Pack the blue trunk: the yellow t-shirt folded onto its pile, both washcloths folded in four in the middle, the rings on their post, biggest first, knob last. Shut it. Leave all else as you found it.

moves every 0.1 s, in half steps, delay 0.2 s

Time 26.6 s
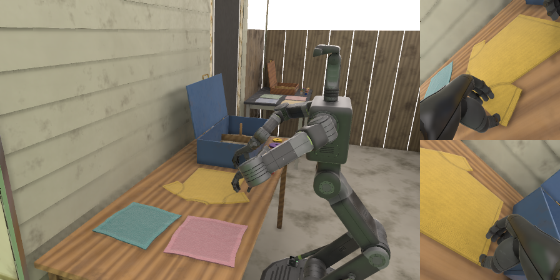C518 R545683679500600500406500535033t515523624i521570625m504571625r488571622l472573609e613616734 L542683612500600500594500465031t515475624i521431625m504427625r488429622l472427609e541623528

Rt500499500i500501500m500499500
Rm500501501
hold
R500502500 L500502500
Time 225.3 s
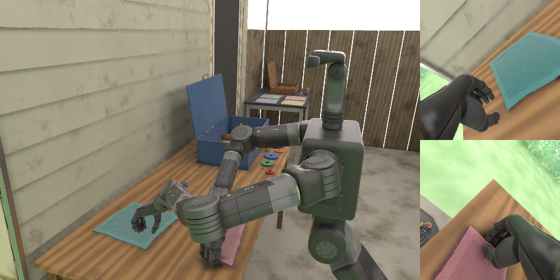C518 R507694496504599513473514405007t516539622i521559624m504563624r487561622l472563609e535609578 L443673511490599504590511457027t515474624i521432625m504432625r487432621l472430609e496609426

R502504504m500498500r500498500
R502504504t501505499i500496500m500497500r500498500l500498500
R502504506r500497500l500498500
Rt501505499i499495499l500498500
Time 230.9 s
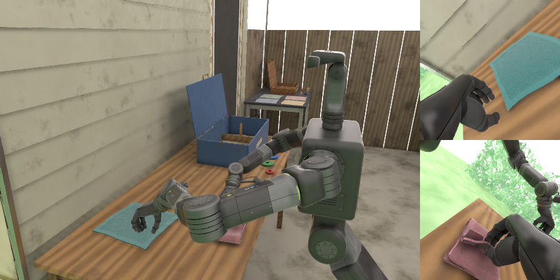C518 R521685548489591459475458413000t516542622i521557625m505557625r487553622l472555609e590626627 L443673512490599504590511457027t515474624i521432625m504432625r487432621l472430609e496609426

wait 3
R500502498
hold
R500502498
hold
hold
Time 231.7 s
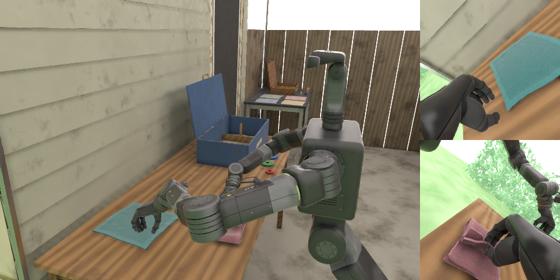C518 R521685547489591459476458413000t516542622i521557625m505557625r487553622l472555609e590626627 L443673512490599504590511457027t515474624i521432625m504432625r487432621l472430609e496609426

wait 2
R503508512498500502500
R507516524496500502500
R508522533494500502500e518508501
R508520531
R505514520
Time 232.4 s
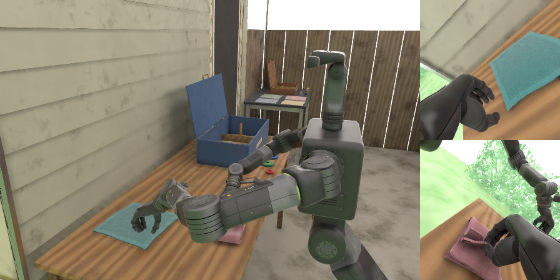C518 R521686549488590458476457413000t516542622i521557625m505557625r487553622l472555609e592627627 L443673512490599504590511457027t515474624i521432625m504432625r487432621l472430609e496609426

hold
hold
hold
R500500502t500503500i500496499m500499500r500502500l500501500
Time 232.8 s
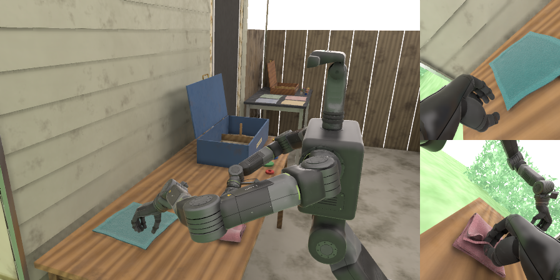C518 R522689553488589457476455414000t516542622i521557625m505557625r487553622l472555609e594628627 L443673512490599504590511457027t515474624i521432625m504432625r487432621l472430609e496609426

Rt499495501i500501500m500502500r500506500l500506500
R502498504t499490502i500504500m499504500r500508500
Rt499490502i500504500l500507500
R502496504t500490502i500507501m500505501r500507500l500507500
R502496502t500495501i500504501r500504500l500505500
R502496504t500495500i500505500m500505500r500506500l500506500
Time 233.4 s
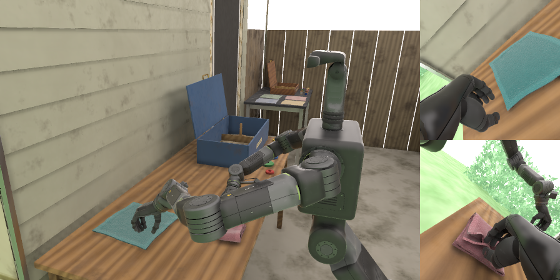C518 R522689554488589457476455414011t515535624i521560625m504561625r487560622l472561609e594627628 L443673512490599504590511457027t515474624i521432625m504432625r487432621l472430609e496609426

R502494504502500500500t500499500i500501500m500502500r500502500l500502500
R502486506504500498500t500496500i500503500m500503500r500504500l500504500
R504478506508500498500t500498500m500502500r500502500l500502500
R504472506510500499500t500497500i500503500m500503500r500503500l500503500
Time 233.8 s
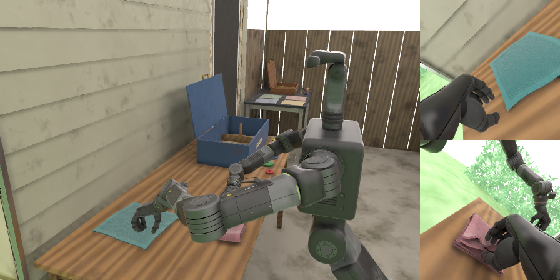C518 R522688555488589457476455414022t515529624i521565625m504566625r487566622l472568609e595627628 L443673512490599504590511457027t515474624i521432625m504432625r487432621l472430609e496609426

R504472506508500498500r500501500
R502476506506500498500t500498500r500501500
R502482504504500498500i500501500
R502490502
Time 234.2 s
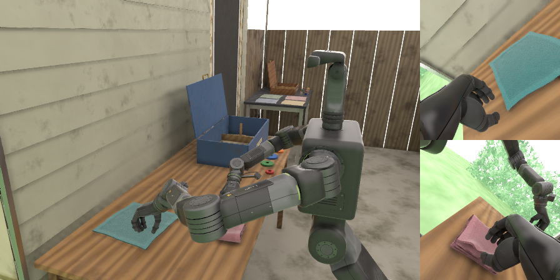C518 R523683556489592462476460412027t515526624i521568625m504568625r487569622l472571609e595622630 L443673512490599504590511457027t515474624i521432625m504432625r487432621l472430609e496609426

hold
hold
hold
R498500502502504500500
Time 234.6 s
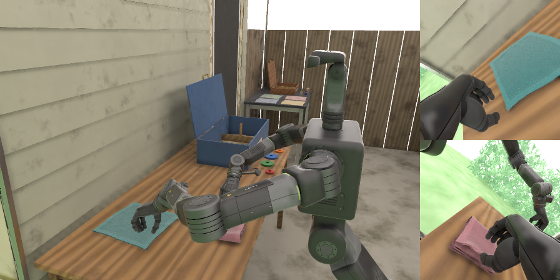C518 R523680557490593464475462411029t515525624i521569625m504569625r487569622l472571609e595620631 L443673512490599504590511457027t515474624i521432625m504432625r487432621l472430609e496609426

R494496502502510498500
R488492503502516498500
R484490503502522496500 L500502500
R478490505504528496500 L498502502500502500500
R474488506506532496500e494468508 L498504502
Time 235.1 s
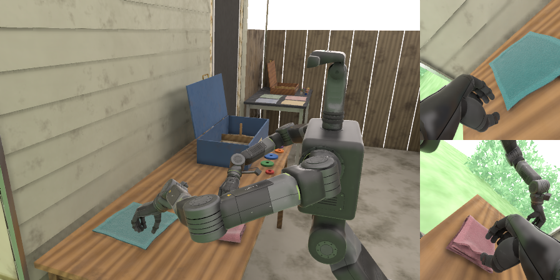C518 R522679558489593465470463412029t515525624i521569625m504569625r487569622l472571609e596619631 L443673512490599504590511457027t515474624i521432625m504432625r487432621l472430609e496609426

R470490506506534496500 L500504500500502500500
R468490506506534496500 L500506500500502500500
R468494506506534494500 L498506502
R468494506506534496500 L498506502500502500500
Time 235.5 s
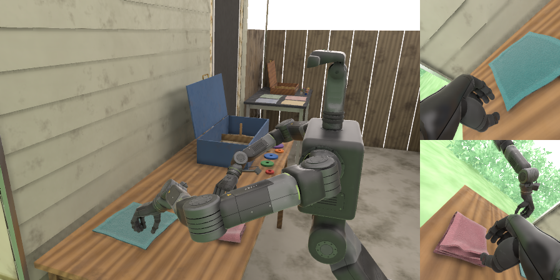C518 R517677559485595471451467419029t515525624i521569625m504569625r487569622l472571609e595614633 L443673512490599504589511456027t515474624i521432625m504432625r487432621l472430609e496609427

R468496506504532496500 L500506502
R470496504504530496500e474476496 L498506502500502500500
R470498504504530496500e490512495 L498506502500502500500
R466498506504532496500e500538494 L498506504500502500500
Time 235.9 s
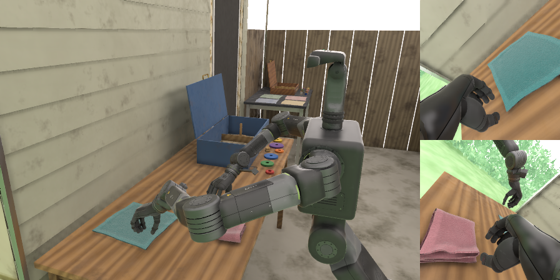C518 R510676561482596479434472431029t515525624i521569625m504569625r487569622l472571609e589605633 L442674512490599504589510455027t515474624i521432625m504432625r487432621l472430609e496610427

R461498508504534496500e499550490 L498508504500502500500
R457498509506536496500 L498510504
R457500509506536496500 L498510504500502500500
R457500507504536496500 L498508504500504500500
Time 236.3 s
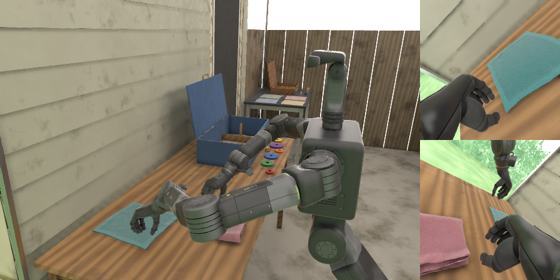C518 R503675562481597485420476445029t515525624i521569625m504569625r487569622l472571609e587609632 L442675513491599504588510454027t515474624i521432625m504432625r487432621l472430609e496610428

R457502507502536496500 L498508504
R455504507500534496500 L498510504500502500500
R453508509500534494500 L498512506500502500500
R453512507500534494500t500501500i500499500 L496514506500502500500
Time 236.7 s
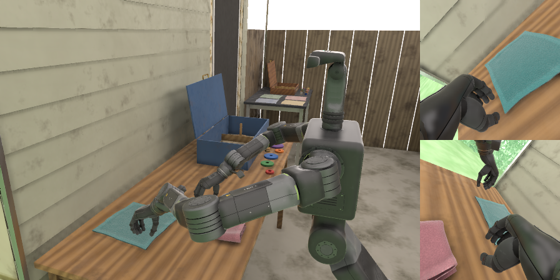C518 R495675564481598492408480465029t515525624i521569625m504569625r487569622l472571609e583617628 L441677514491599505587510452027t515474624i521432625m504432625r487432621l472430609e496611429

R449514507500534494500 L496514508500504500500
R449516507500534496500 L498516508
R447518507502534496500 L497516510
R447520507502534496500m500499500r500499500l500499500e450516459 L497518510500502498500
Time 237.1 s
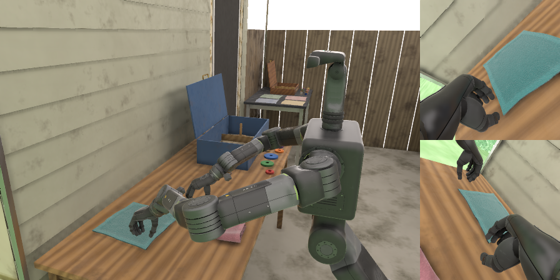C518 R485677566484599496402484487028t515525624i521568625m504569625r487569622l472571609e576622623 L440679515491600505586510451027t515474624i521432625m504432625r487432621l472430609e496612431

R443522509502534494500e449512455 L495516510
R443524509500534494500e449512451 L496518508500504500500
R445522507500532496500 L495516510
R452522505500530496500 L496516508500502500500
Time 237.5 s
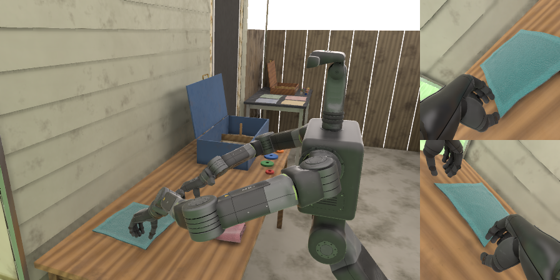C518 R475681568488599500401488510028t515526624i521568625m504568625r487569622l472571609e566626615 L439682517492600505586509449027t515474624i521432625m504432625r487432621l472430609e495613433

R460518506502524498500 L498514508
R470514504502518498500 L500510506500502500500
R484508503500510500500 L500506504
R494504502500504500500
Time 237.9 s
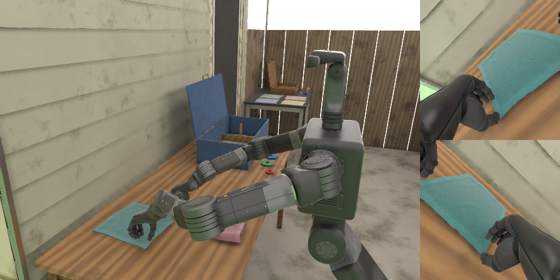C518 R465685569491600502405491530027t515526624i521568625m504568625r487568622l472570609e558628605 L438685519492600505585509448027t515474624i521432625m504432625r487432621l472430609e495615436

hold
hold
hold
hold
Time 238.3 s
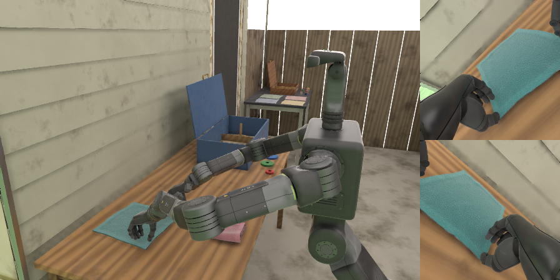C518 R462686570492600503406491534027t515526624i521568625m504568625r487568622l472570609e556629603 L438686519492600505584509447027t515474624i521432625m504432625r487432621l472430609e495615437

hold
R502500502
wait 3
R502510498 L504512498
R504520498 L504522498e500504506
R504528498 L504528500
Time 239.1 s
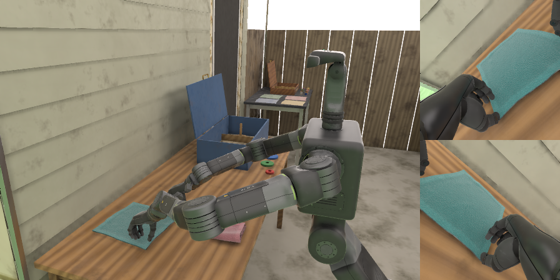C518 R462686570492600503406491534027t515526624i521568625m504568625r487568622l472570609e556629603 L438686519492600505584509447027t515474624i521432625m504432625r487432621l472430609e495615437

R502528500 L502526500
R502528500 L504528500
R502524498 L504526500
R502516498 L504518500
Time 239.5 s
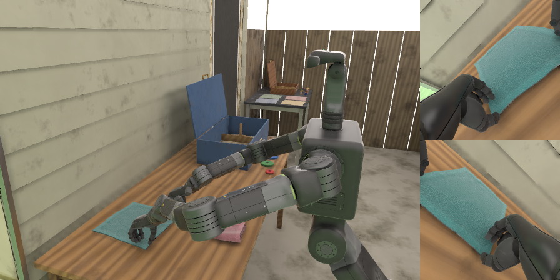C518 R462691570492600503406491534027t515526624i521568625m504568625r487568622l472570609e556631602 L438691519492600505584509447027t515474624i521432625m504432625r487432621l472430609e495617438

hold
R502502500
hold
hold
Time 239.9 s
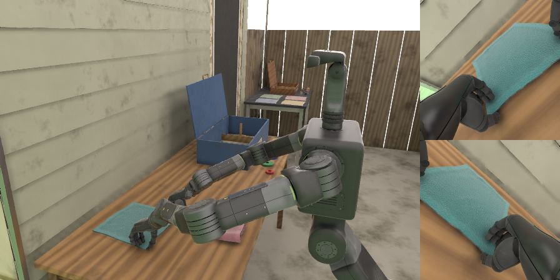C518 R463694570492600503406491534027t515526624i521568625m504568625r487568622l472570609e556632601 L438694519492600505584509447027t515474624i521432625m504432625r487432621l472430609e496619439

Rt500502500i500498500m500499500r500496500l501496500 L500504498t500497500i500501500m500501500r500505500l500505500
R500504502500500502500t501507498i500496499m500498499r500494500l501494500 L498506500t500493498i500503499m500502499r500506500l500506500
R498504502502500504500t501512497i500493498m500496499 L498506500500500502500t501488497i500505499m500503499
Rt501512497i500493498m500496499r500496500l500496500 L498506500502500504500t501487497i500506499m500503499
R498502500502500504500i500496499 L500504500502500504500
Ri500498500m500498500 L500502500502500504500m500502500r500501500l500501500
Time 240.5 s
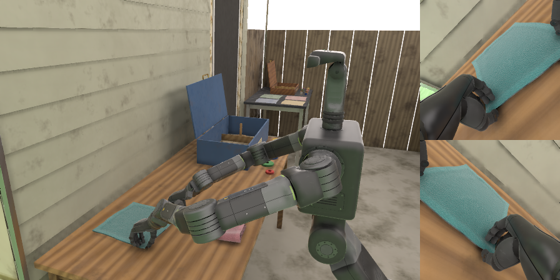C518 R462694570490599504406490534016t516534622i521563624m504565625r487563622l473565609e557633601 L438694520492600505584510447016t516466622i521435625m504434624r487437621l472435609e496619439

R498500500502500504500t500503500i500498500m500498500r500498500l500498500 L500502500502500504500t500497499i499504499m500502500r500502500l500502500
R498500500502500504500m500498500 L498502500502500504500m500502500
R498502500502500506500t500503500i500498500m500498500r500498500l500498500 L498502502504500504500t500497499m500502500r500502500l500502500
R498502502502500506500i500497500m500497500r500498500l500498500 L498502500504500506500t500498500m500502500
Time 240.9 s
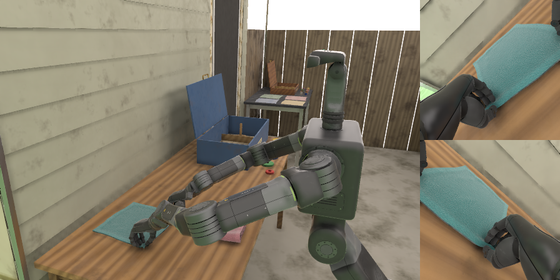C518 R462694570488599505407487534007t516540621i521560624m504563624r487561622l473562609e557633600 L437694520489599507584513447007t516460621i521439624m504437624r487439621l472437609e496620438

R500502502502500508500t500503499r500498500l500498500 L500502500504500506500i500502500
R500500502502500508500t500504499i500496499m500497500r500497500l500497500e502500504 L500502500504500506500t500498500i500503500m500501500r500501500l500501500
R500502500504500508500 L500502502504500506500t500497499m500501500r500502500l500502500
R498500500504500508500t500505499i500496499 L498502502505500508500i500504499m500501500
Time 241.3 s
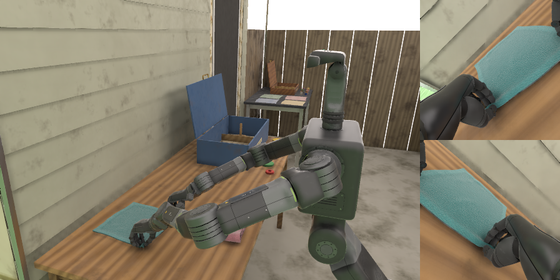C518 R461694570484598506407483533004t516540622i521558624m504560624r487558622l472560609e558634601 L437694520485599509583517448004t516459621i520440624m504439624r487440621l472438609e497622438

R500502500504500508500m500498499r500498500l500499500 L500502502505500508500t500496499m500501500r500502500l500502500
R500502502502500506500i500495499l500499500 L500502500504500506500m500501500
R500502502502500504500t500505498l500498500 L500500502502500504500m500501500
L500502502i500504499r500501500
